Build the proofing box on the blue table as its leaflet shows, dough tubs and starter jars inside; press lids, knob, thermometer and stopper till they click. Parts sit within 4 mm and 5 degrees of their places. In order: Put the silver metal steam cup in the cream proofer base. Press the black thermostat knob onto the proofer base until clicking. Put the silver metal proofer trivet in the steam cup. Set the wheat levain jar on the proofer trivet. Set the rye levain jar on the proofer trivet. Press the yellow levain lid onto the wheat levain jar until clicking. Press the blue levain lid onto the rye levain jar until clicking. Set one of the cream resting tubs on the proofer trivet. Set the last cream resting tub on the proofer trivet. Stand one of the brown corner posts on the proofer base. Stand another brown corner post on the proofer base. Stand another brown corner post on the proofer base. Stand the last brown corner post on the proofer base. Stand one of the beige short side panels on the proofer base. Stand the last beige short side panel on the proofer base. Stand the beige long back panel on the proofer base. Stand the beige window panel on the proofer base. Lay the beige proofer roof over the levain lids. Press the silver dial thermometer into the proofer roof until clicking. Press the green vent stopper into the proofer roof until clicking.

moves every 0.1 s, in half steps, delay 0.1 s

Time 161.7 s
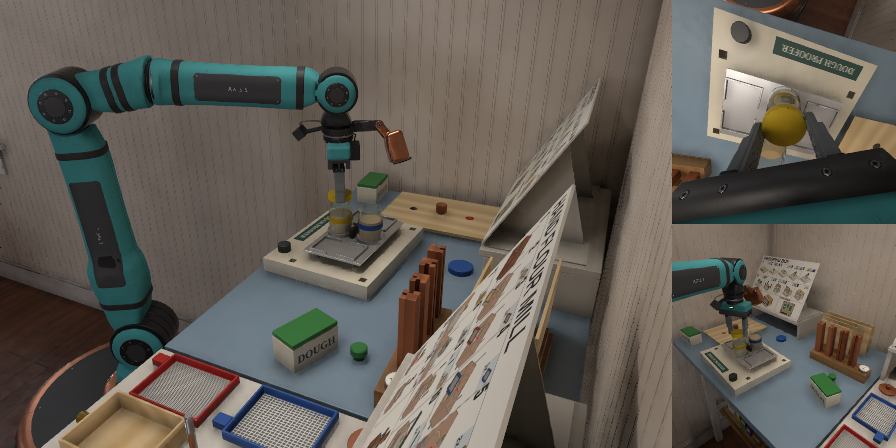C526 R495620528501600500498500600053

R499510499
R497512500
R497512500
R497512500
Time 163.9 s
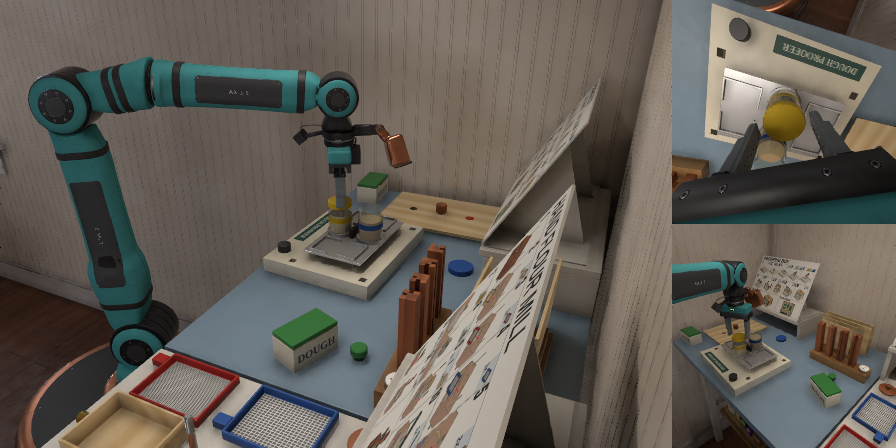C526 R496621528500600500496500600065

R591462472498434513500
R605474464496418514503
R610486463494406514500
R610492463491402514500
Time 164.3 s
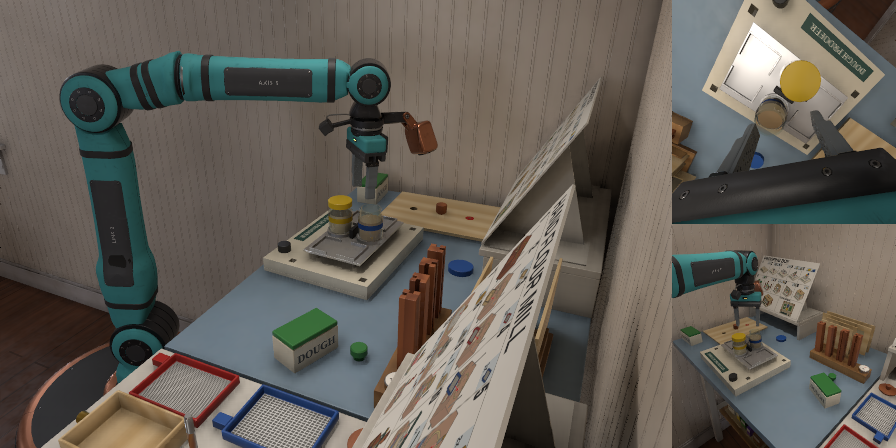C526 R510615523494600497460500592068

R605498464488400514500
R605502464487400512503
R604508463485398511500
R605514464484398506500
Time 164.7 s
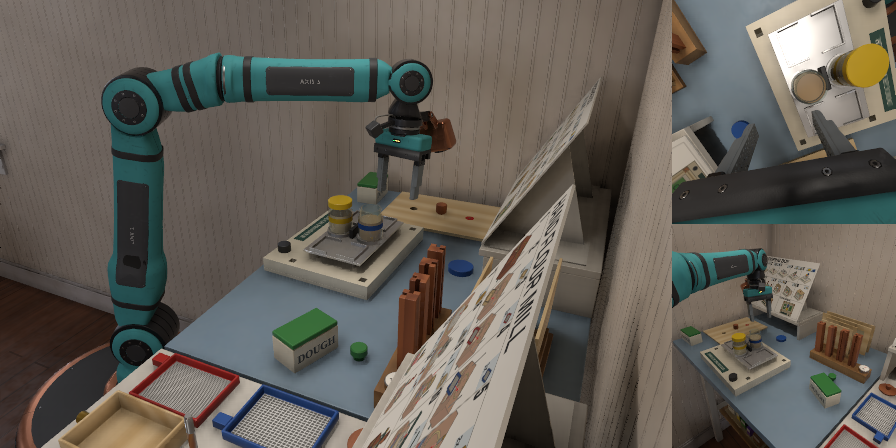C526 R528615518491599487417500556071

R605524464483400505500
R605536464483400502500
R605554464483402499500
R601576466485406498500
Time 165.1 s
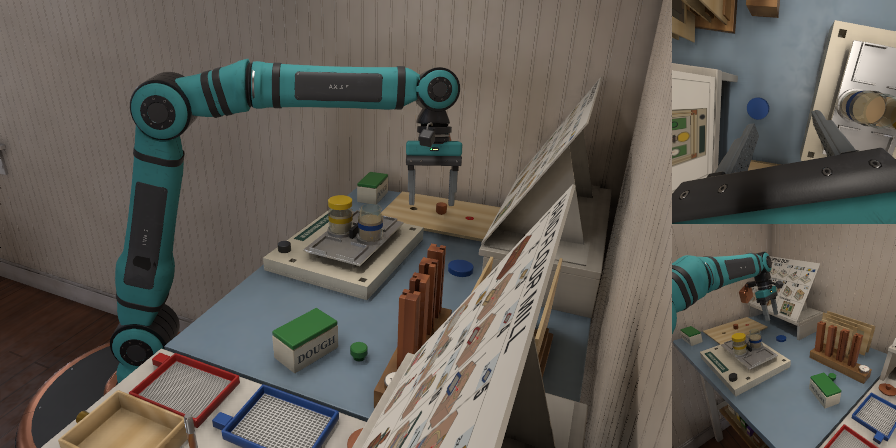C526 R546620512500597475400500502071

R585598472486416496500
R563612481488428495500
R536604489490450495500
R517582495494470497500
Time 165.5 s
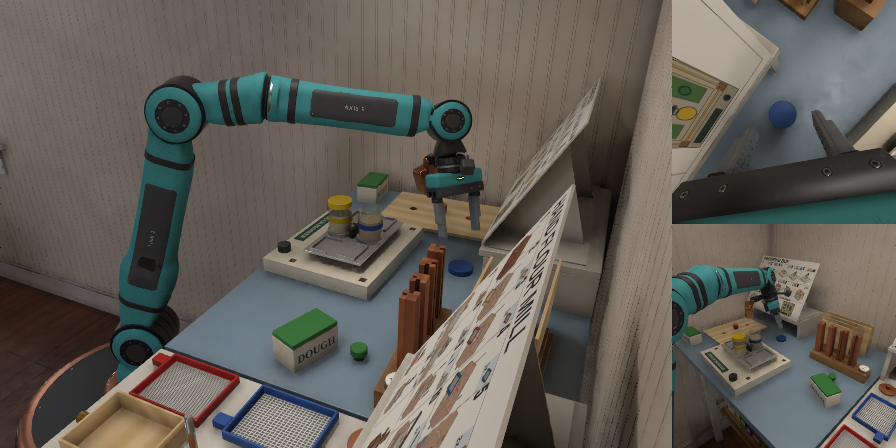C526 R559636508513595471410499457071

R504550499497486497500
hold
hold
hold
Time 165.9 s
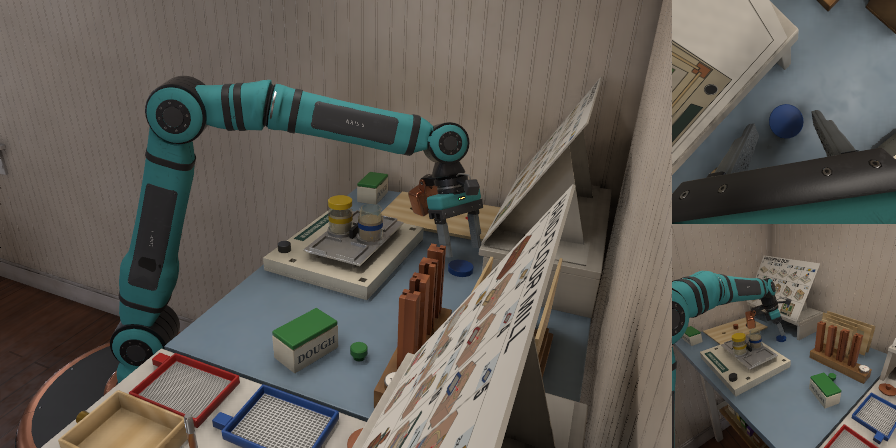C526 R561644507517594470414499448071

hold
R497510500
R497524500
R497540500
R497548500
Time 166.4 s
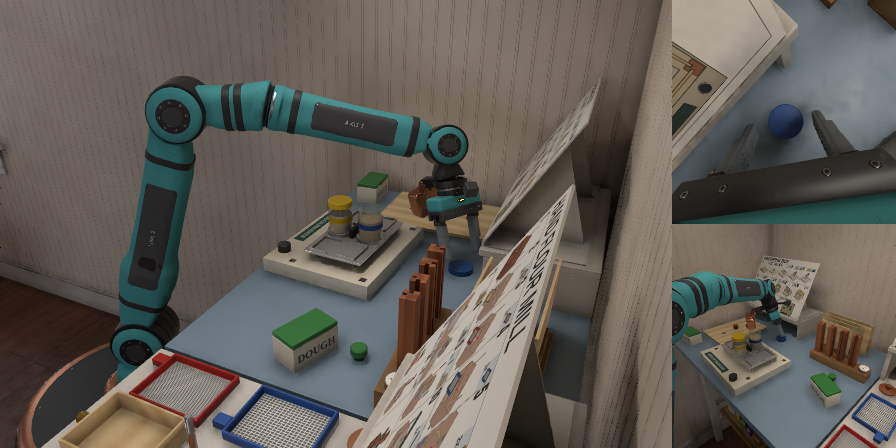C526 R561647507518594470414500448071

R497544500
R497532500
hold
hold
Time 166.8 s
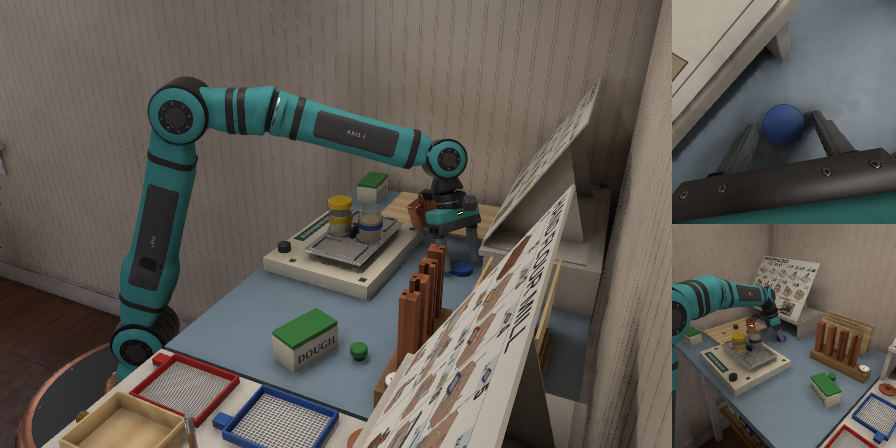C526 R560653507517594470414500448071

R499500499
R499498499501500499460
R499498499500500500460
R497498500500500500460
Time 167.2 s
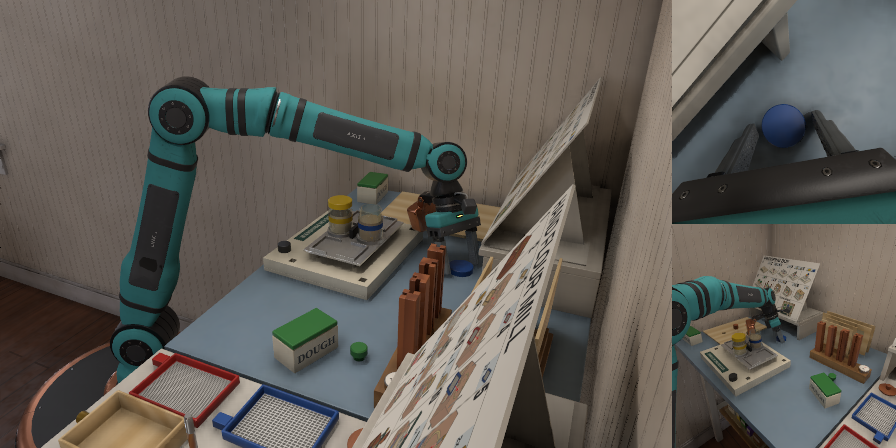C526 R560655507518594471414500448069

R499498501500500500490
R499496501500500500490
R499486499500500500490
R499474499
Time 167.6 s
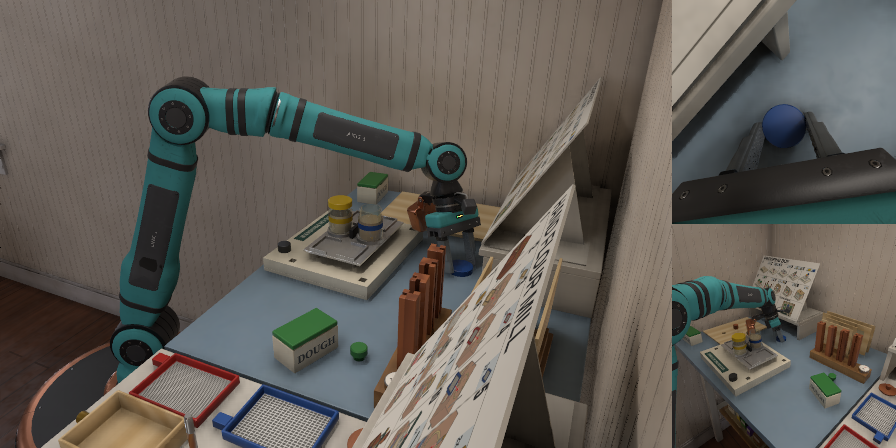C526 R560655507518594471414500448053

R497464500
R497462500
R497470500
hold
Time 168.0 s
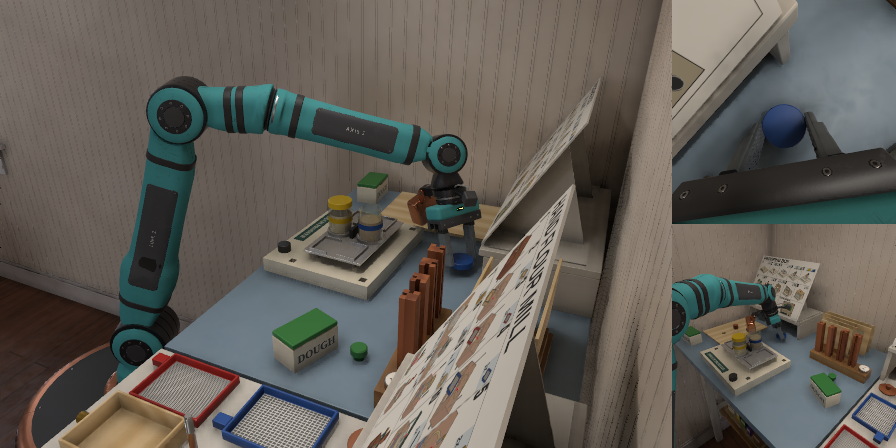C526 R560650507518594471414500448053

hold
hold
hold
R497482500
R497462500500502500500
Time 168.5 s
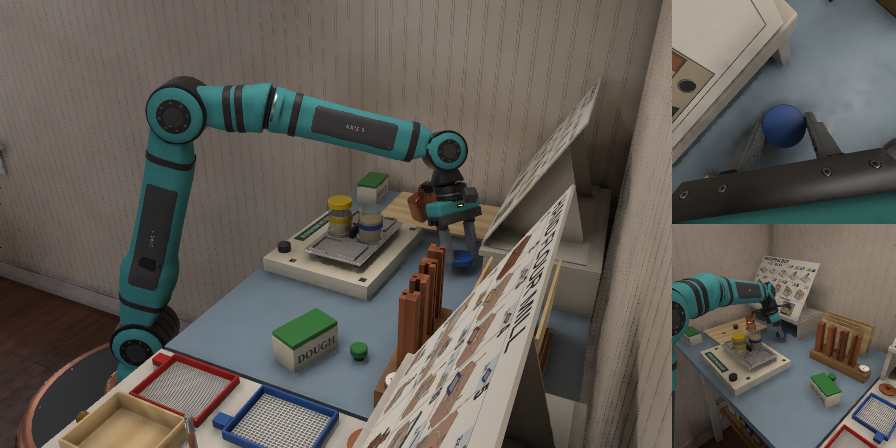C526 R560648507517594471414500448053

R493430501500504500500
R484404503500506500500
R467378508500510500500
R445366514500512500500
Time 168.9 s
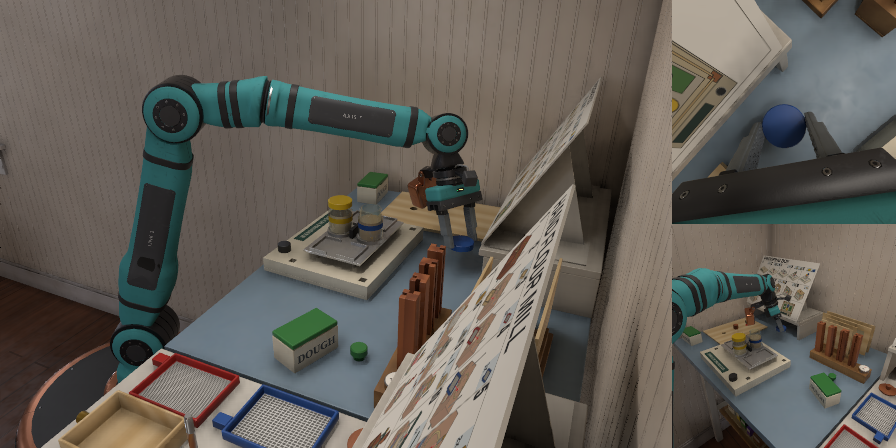C526 R559637507517594470413500450053

R418370520500516500500
R393382524500518500500
R370408529500520500500
R354432529500520500500
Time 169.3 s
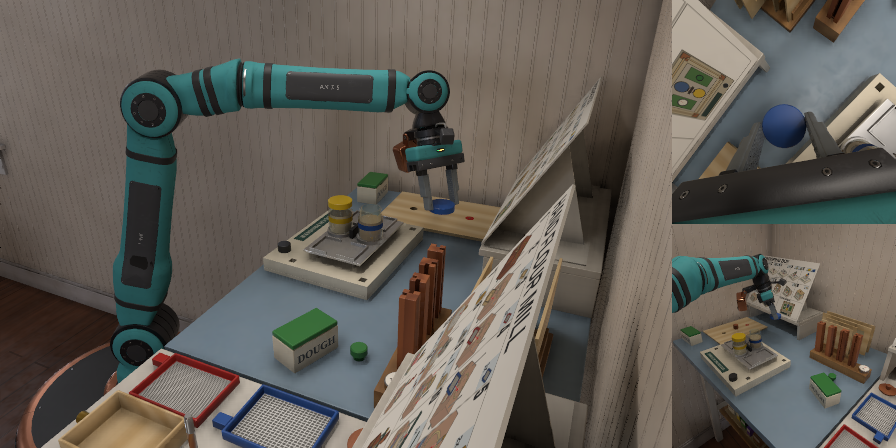C526 R546617511514594469409500458053

R347460533500520500500
R350482533501518501500
R371510530501516501500
R400534523501512501500
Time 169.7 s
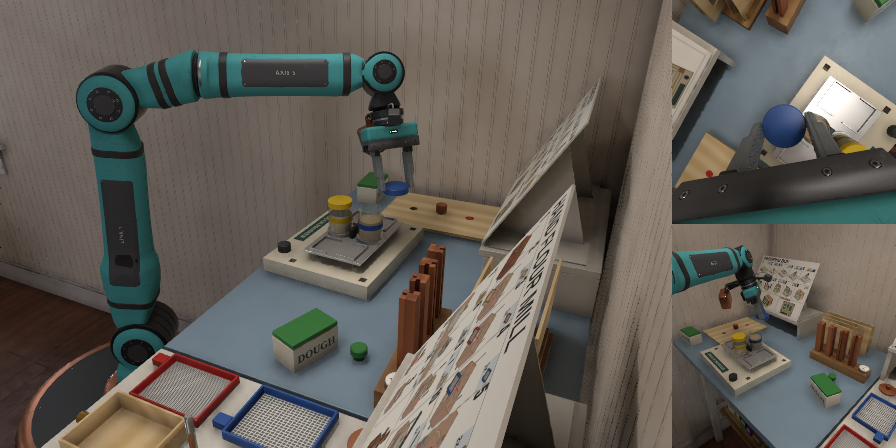C526 R522611516512594467405501468053

R437548517
R467548508
R487532504
hold
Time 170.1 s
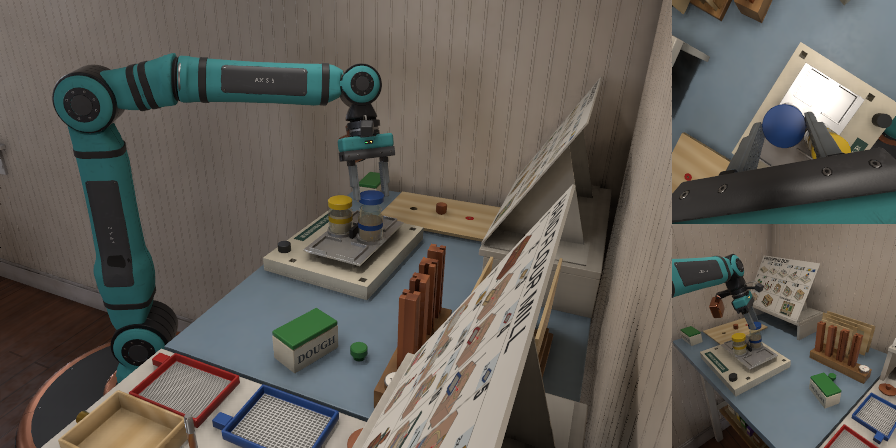C526 R512618518510594467404500472053

hold
hold
R497500500
R497502500
R497504500
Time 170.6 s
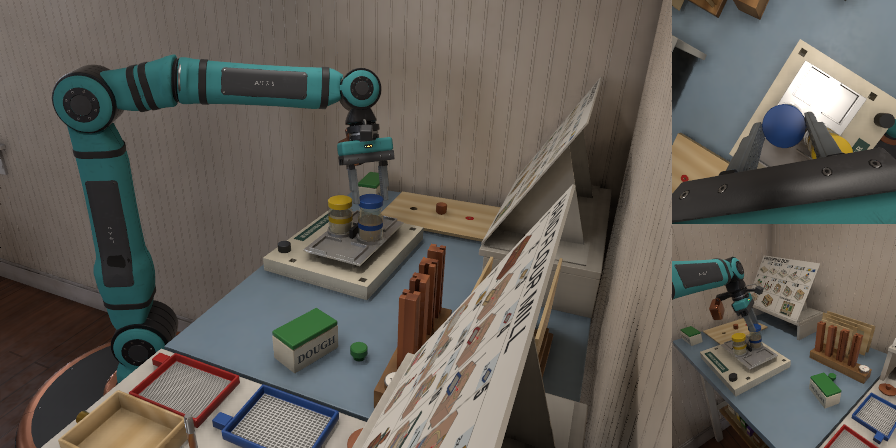C526 R512619519510594467404500472053

R499508499
R499510499
R499512499
R497512500
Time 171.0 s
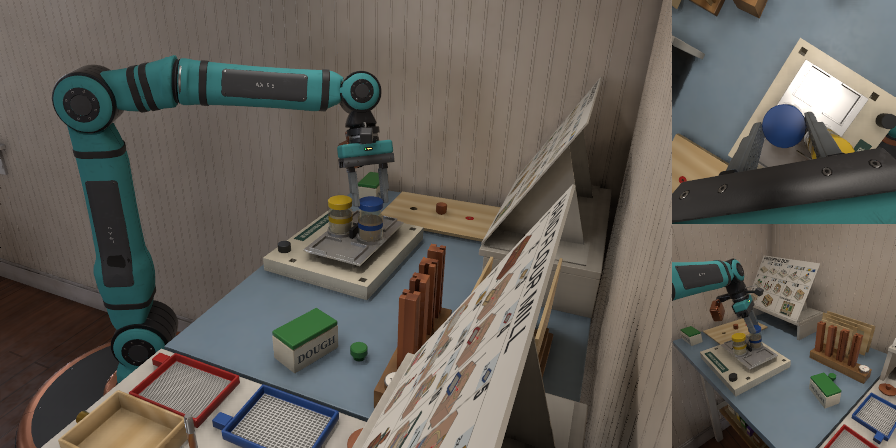C526 R512621518510594467404500472053

R497512500
R499512499
R499512499
R499514499
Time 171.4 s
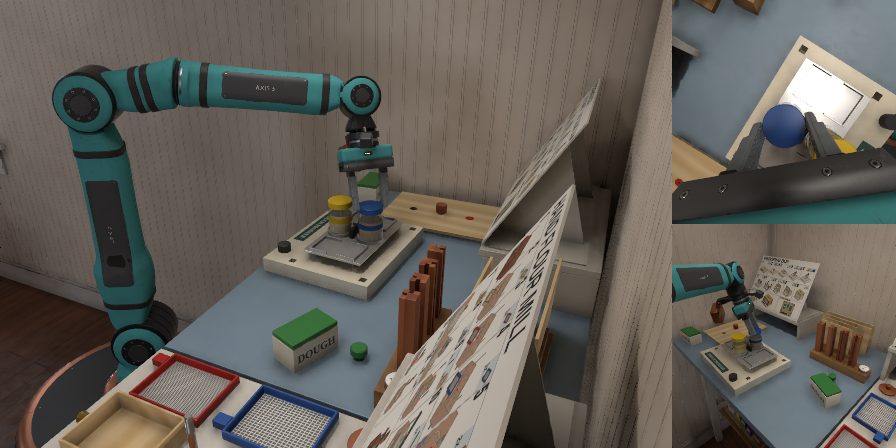C526 R512623518510594467404500472053

R499514499
R499514499
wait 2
R499506499
R499502499500502500511
R499500499
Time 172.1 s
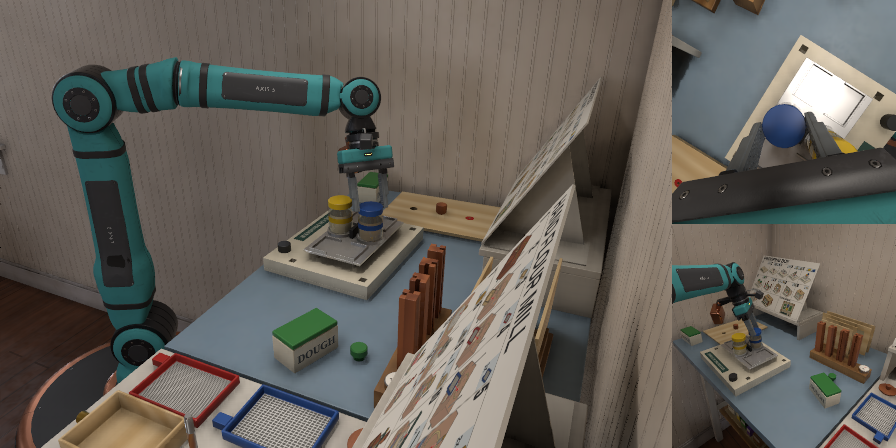C526 R512624518510594467404500472053

hold
R496496498500500500500
R496492498
R497478500
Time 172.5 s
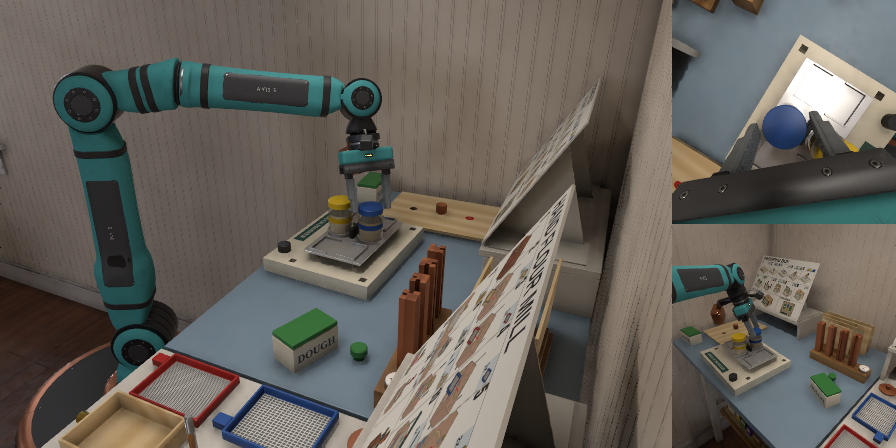C526 R512624518510594467404500473064

R495460494501502501500
R485444468504510502500
R471440435507520502500
R453452394511534501500
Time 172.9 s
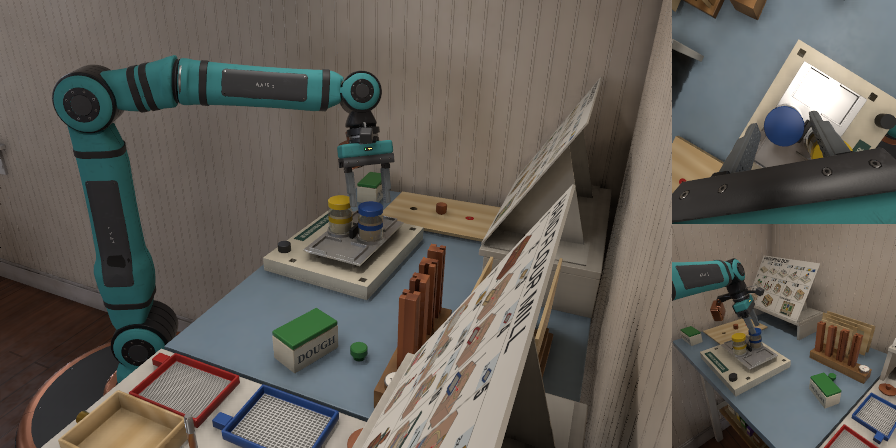C526 R511619517508594468403500474064

R440466365514546501504
R434482349517558501500
R434492344518564500504
R436500342520566498500
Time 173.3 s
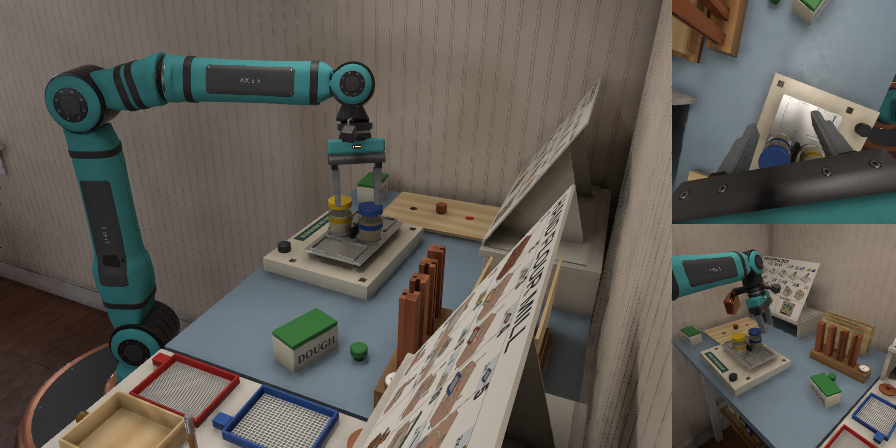C526 R503613498501597474400500496068

R437506344520568495500
R439514342519568494500
R439520342519568494500
R437532344517566492500
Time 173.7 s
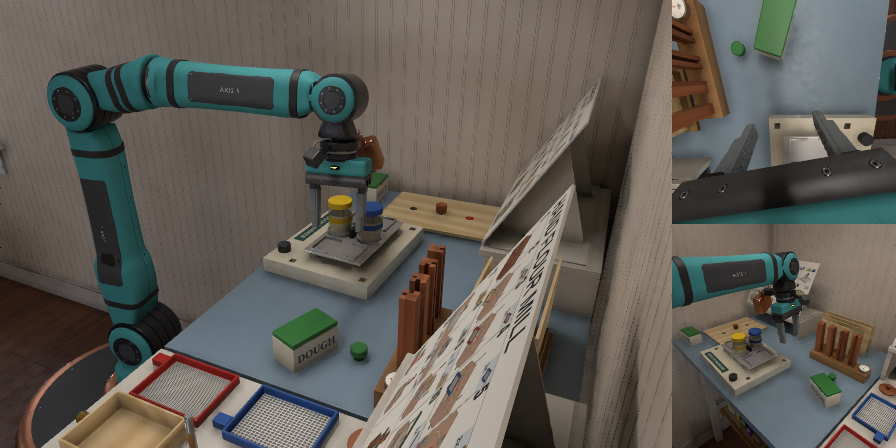C526 R493614472496599487406501533072

R438546348515560492503
R444568370510552491500
R454584396507540493500
R471586435503526494500
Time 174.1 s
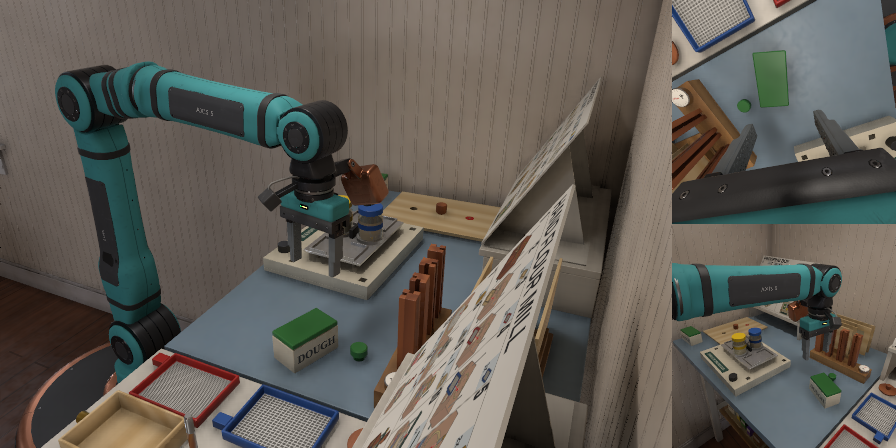C526 R484621448498600498423500564075

R483574467500514497500
R492548488499506499500
hold
hold
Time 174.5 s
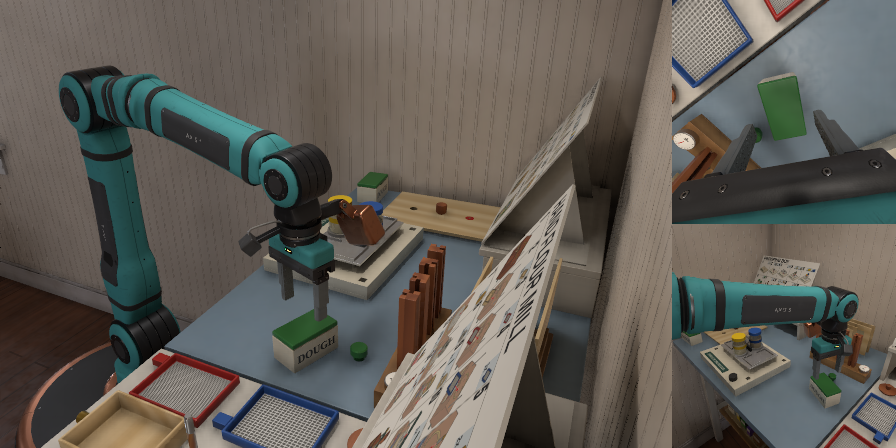C526 R480633439500600500431500572075

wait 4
R500496503
hold
R498496504
R498498504
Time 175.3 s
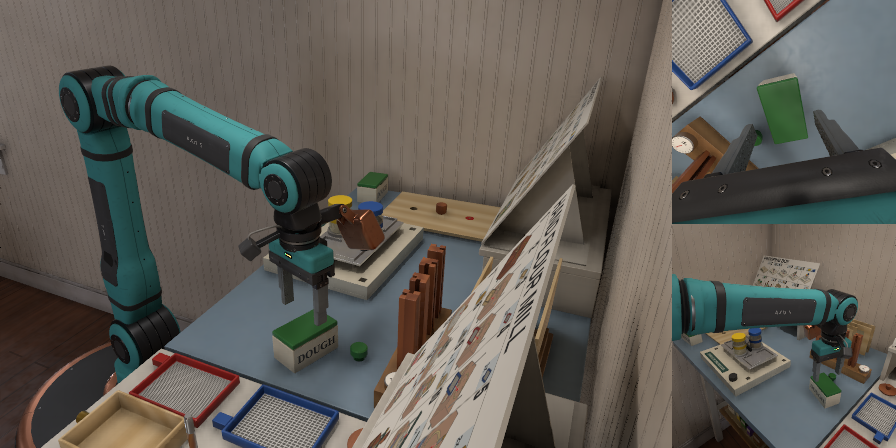C526 R480634439500600500431500572075

hold
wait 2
R499516501
R499538501
R497562503
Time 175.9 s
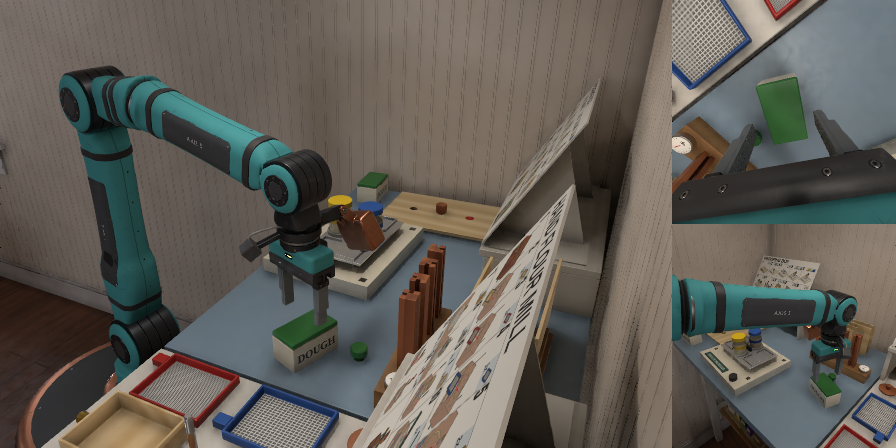C526 R481636439500600500431500572075

R498572504
R498564504
R499548501
R499526501
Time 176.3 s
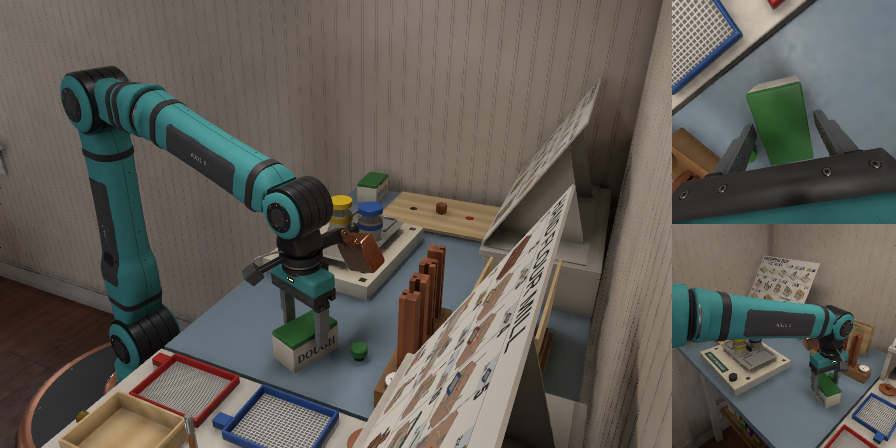C526 R481647440500600500431500572075

hold
hold
R497498503500500500460
R497498503500500500460
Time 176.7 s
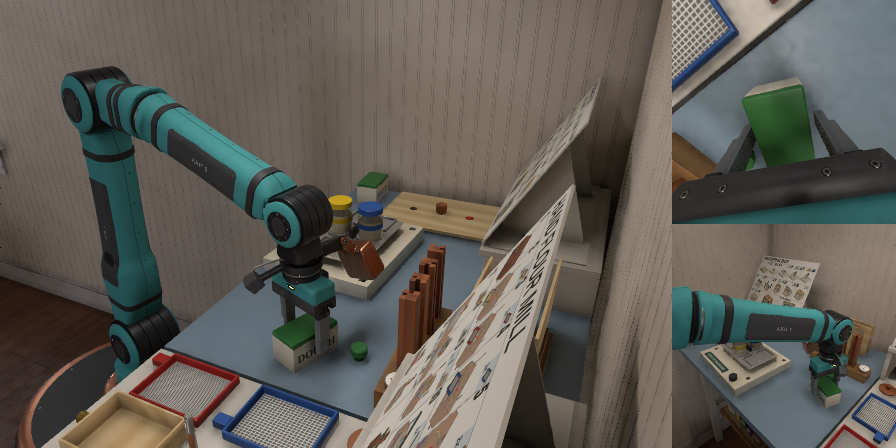C526 R480649440500600500431500572075

R499498501500500500460
R499498501500500500460
R499496501500500500490
R499490501500500500490
R499480501500500500490
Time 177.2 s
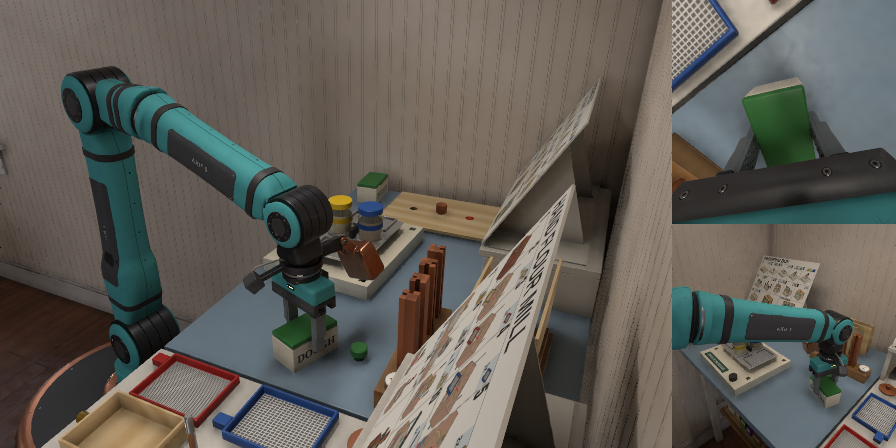C526 R480649440500600500431500572058

R499464501
R499452501
R499452501
R498460504
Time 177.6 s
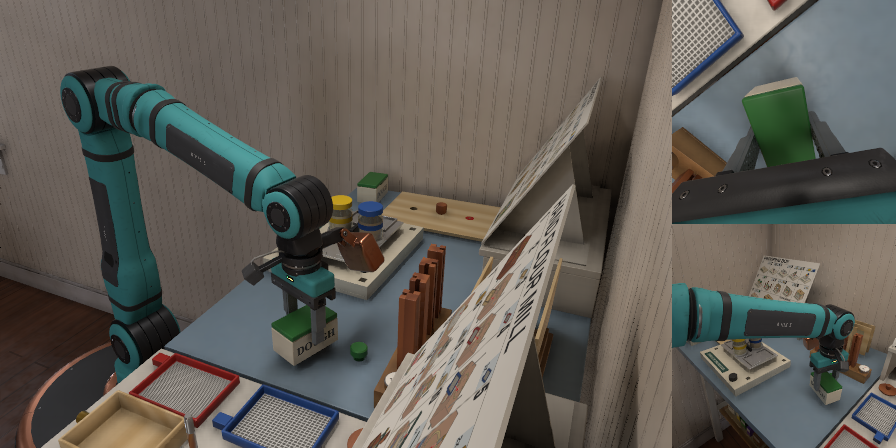C526 R480644439500600500431500572058

hold
R497486503
hold
R499494501
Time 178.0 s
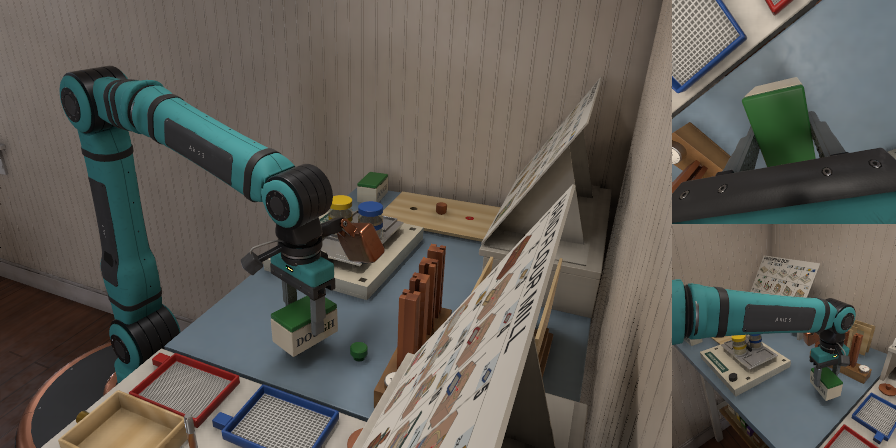C526 R480641440500600500431500572058

hold
hold
R500478503
R500456506500502500500
R499422514500508500500
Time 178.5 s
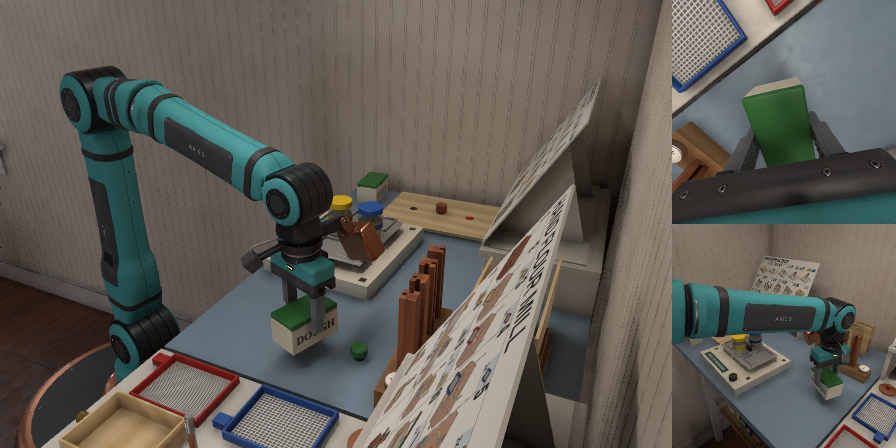C526 R481638440500600500431500573058

R500394530499516499500
R506376557499532499500
R508374584500548500500
R516388607500562500500
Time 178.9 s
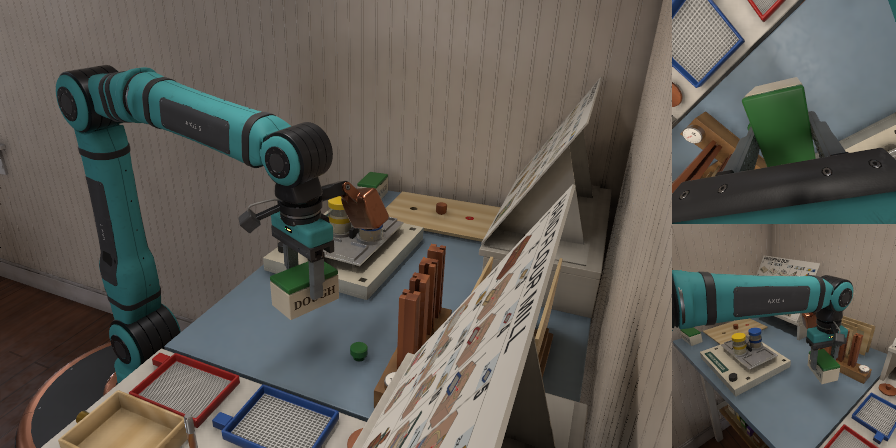C526 R481623445500600500440500580058

R522408623501572499500
R529432633501578499500
R533450638501582499500
R535466641501584499500
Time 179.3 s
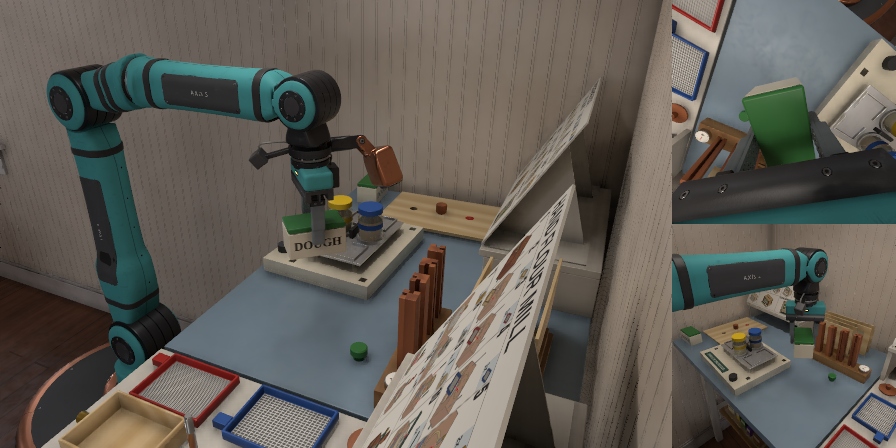C526 R485609464500600500476500597058

R537476642501584499500
R535488646501582499500
R531502645501576501500
R524536634501564501500
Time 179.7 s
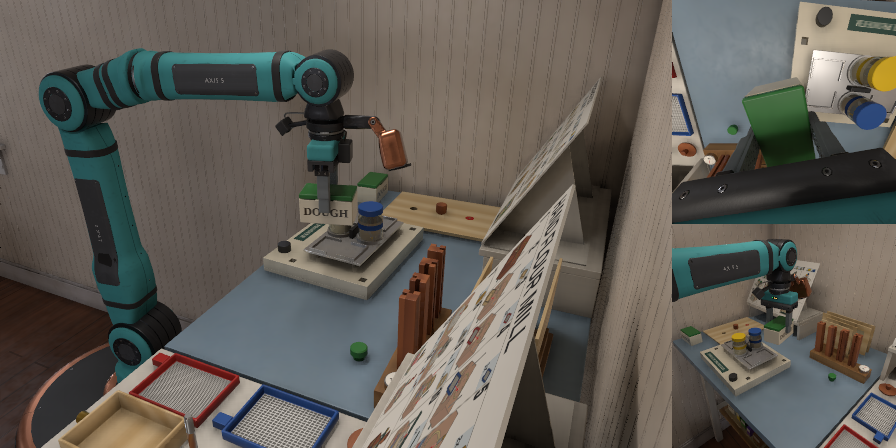C526 R491605487500600500523500597058

R517570614501548499500
R508604584501528499500
R503618554501514499500
R501608528
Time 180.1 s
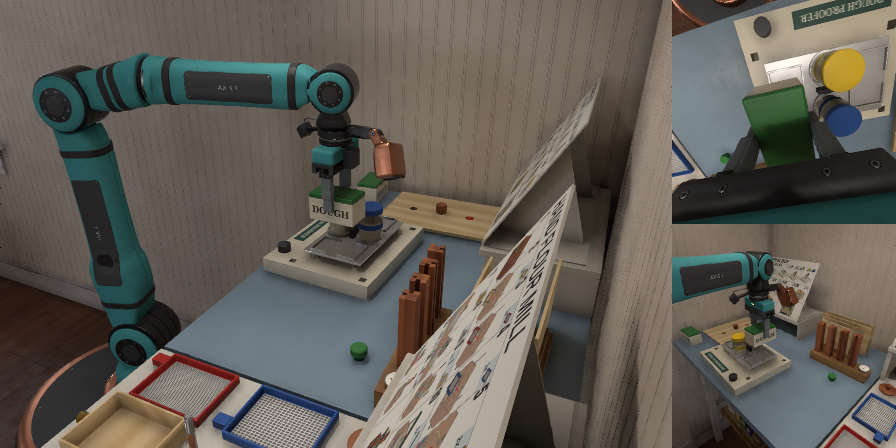C526 R494619506500600500548500588058

R499584511
R498548504
hold
hold
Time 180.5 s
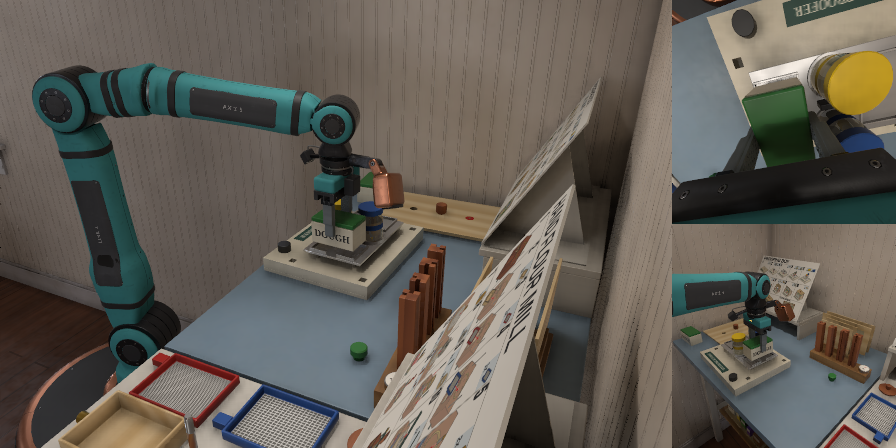C526 R494630507500600500549500587058

R497500500
hold
hold
hold
hold
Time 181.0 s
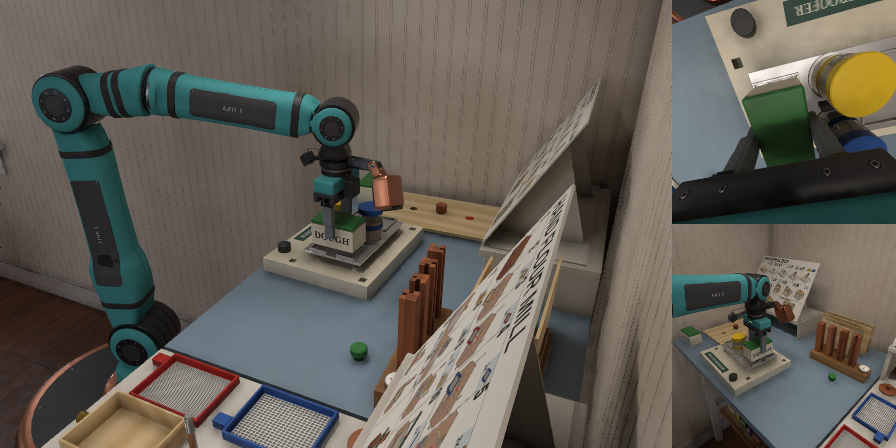C526 R494631507500600500548500587058

hold
R499498499
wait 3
R497500500
R497504500
R497508500
R497510500
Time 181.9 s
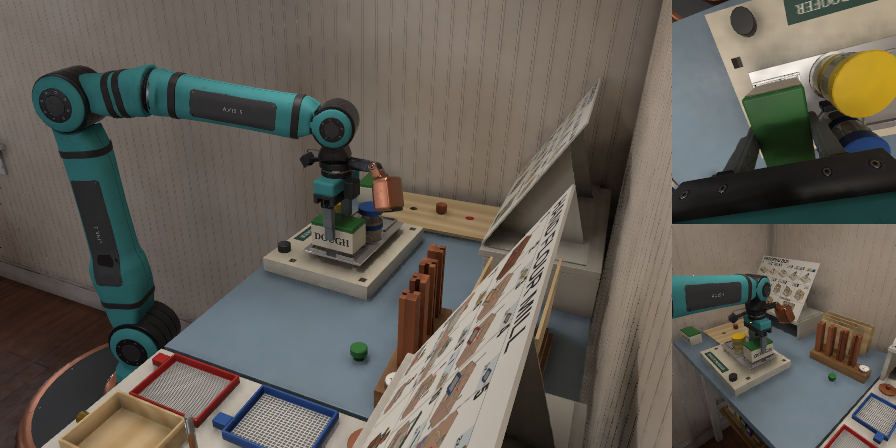C526 R494632507500600500548500587058

R499512501
R499512501
R499512501
hold
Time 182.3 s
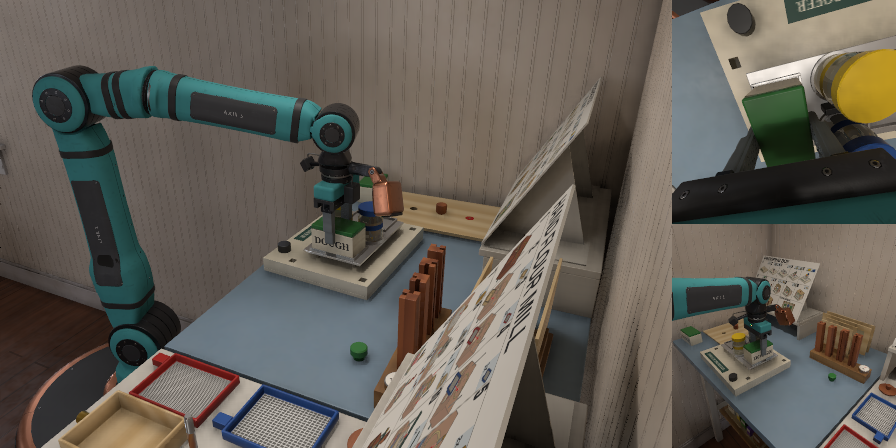C526 R494634507500600500548500587058

R497502500
hold
hold
R499496501
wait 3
R497498500500500500512
hold
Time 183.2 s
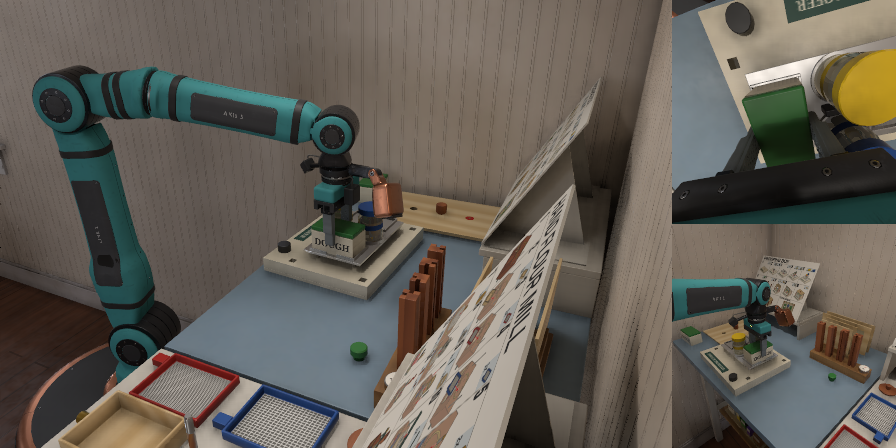C526 R494635507500600500548500587058

hold
hold
R500494500
R500478500
R499454501
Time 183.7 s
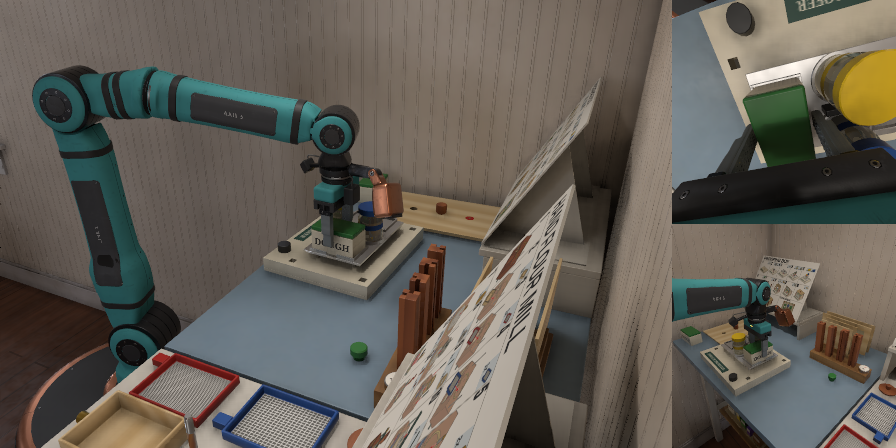C526 R494634507500600500548500587070

R497418506500506500500
R500390518501512501500
R506376548504522504500
R514380581504532507500
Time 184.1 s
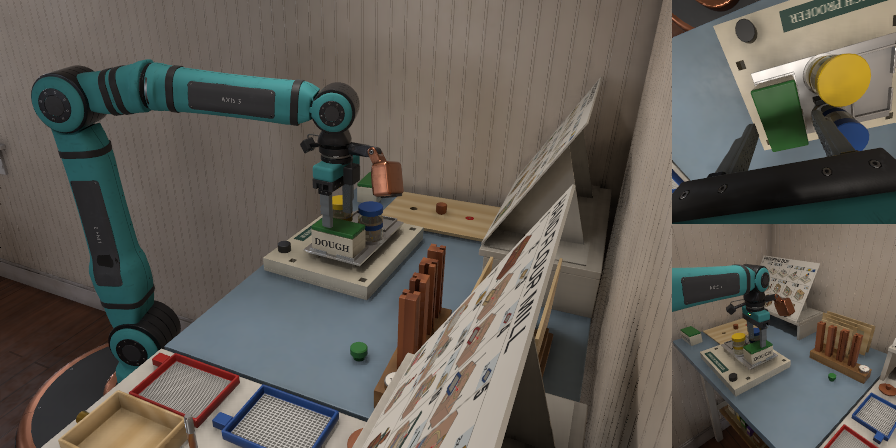C526 R494621509500600501552500586070

R521402619507542510500
R527428643508550509500
R530454659511558509500
R531472666512562511500
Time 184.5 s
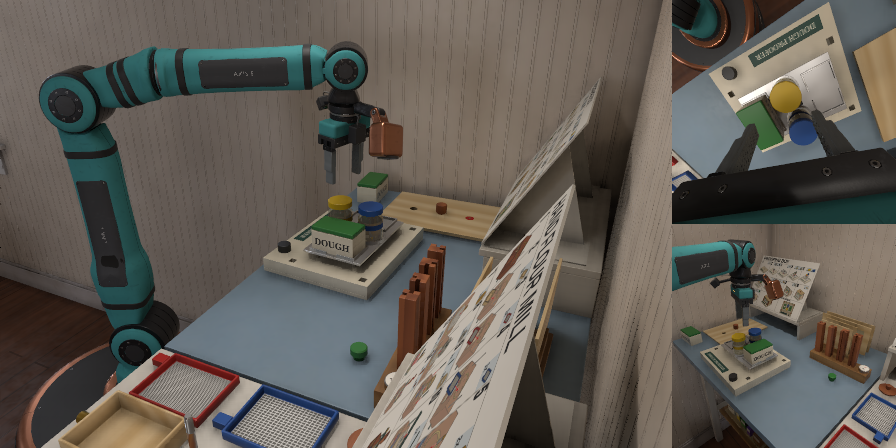C526 R498606527496600504571500571070

R532486667515566511500
R532496667517566509497
R534502666517568507500
R534508666518568505500
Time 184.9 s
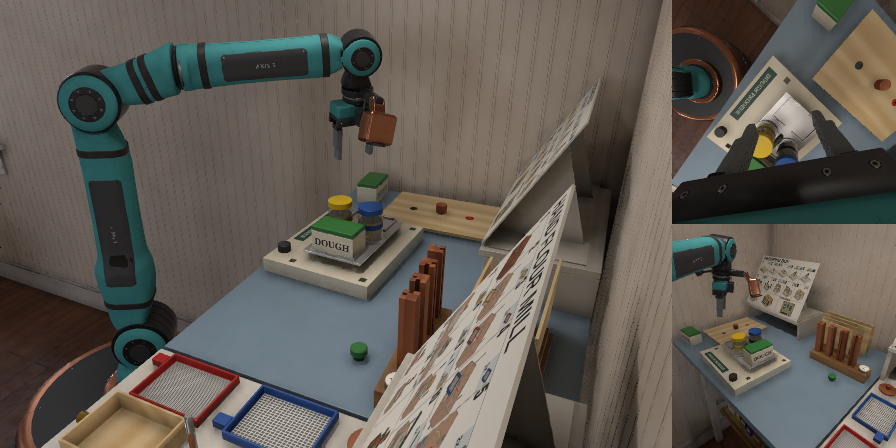C526 R504604554494599513591500541067

R537514666518568502500
R537520666518566502500
R537530666518564500500
R537544663518562500500
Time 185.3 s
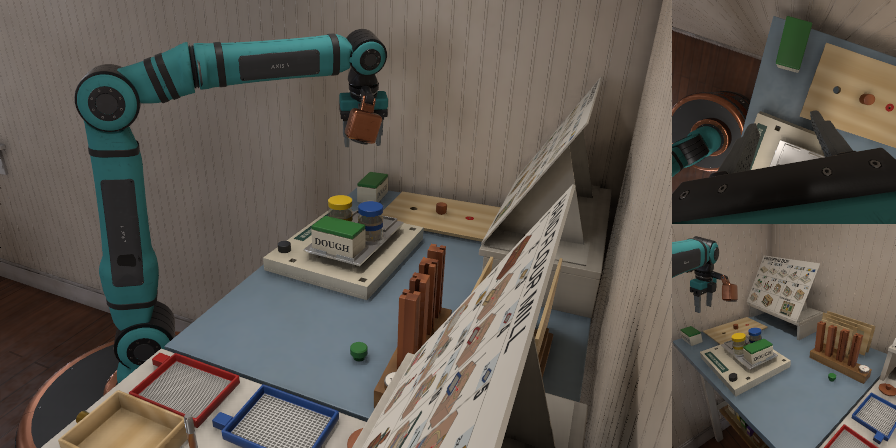C526 R511607584500597524600500500067

R536562656517558498500
R534582639514552498500
R527600610511542498500
R519608577509532498500
